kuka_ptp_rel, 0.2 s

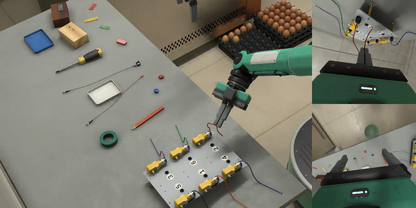R joints 109 51 -98 91 -78 97 -140, 621 -331 286, 0 0 -100, 0 100 0, 110. L joints 106 4 -129 93 -127 83 -44, 705 69 138, 73 44 -52, -56 82 -9, 2. Torso joints 606. Camera 1166 1033 1402, -18 -66 -73, -92 38 -11

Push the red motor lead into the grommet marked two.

R: PTP_REL {A1 0.02, A2 0.06, A3 0.01, A4 0.04, A5 0.00, A6 0.00, A7 -0.01}
L: PTP_REL {A1 0.44, A2 0.90, A3 -2.73, A4 2.76, A5 -8.02, A6 -2.58, A7 1.14}
L: GRIP(0.0)
